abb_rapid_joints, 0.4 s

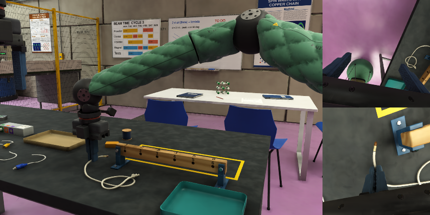R joints -55 139 34 79 120 -68 -62, 899 -479 883, 0 -5 -100, -99 14 0, 3. L joints 114 6 -96 65 -67 98 -122, 865 -141 1145, 0 0 -100, 0 -100 0, 110. Torso joints 510. Camera 419 197 1202, 34 -92 -19, -94 -35 1
T_ROB_R: MoveAbsJ [-55.2,138.6,34.4,79.4,119.8,-68.4,-62.2], vmax, fine, tool0;
T_ROB_R: g_MoveTo 3.4;
T_ROB_L: MoveAbsJ [114.4,6.5,-95.6,64.6,-67.2,97.6,-121.5], vmax, fine, tool0;
T_ROB_L: g_MoveTo 110.0;
Set_torso [510.0];

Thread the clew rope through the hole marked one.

T_ROB_R: MoveAbsJ [-50.7,140.1,32.7,87.7,114.4,-68.1,-66.7], vmax, fine, tool0;
T_ROB_R: g_MoveTo 0.0;
T_ROB_L: MoveAbsJ [114.5,6.4,-95.6,64.6,-67.3,97.6,-121.5], vmax, fine, tool0;
